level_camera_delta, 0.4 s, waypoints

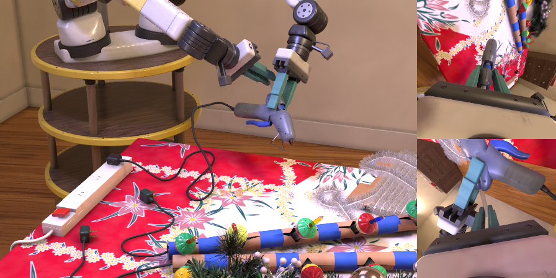R 150 591 1742, 70 53 47, -69 69 24, 10. L 168 647 1667, -36 78 -52, -55 -63 -55, 33. Camera 825, 0 40 92, 100 1 0

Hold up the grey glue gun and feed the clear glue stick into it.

R490505503493492493491 L500500500500500500491
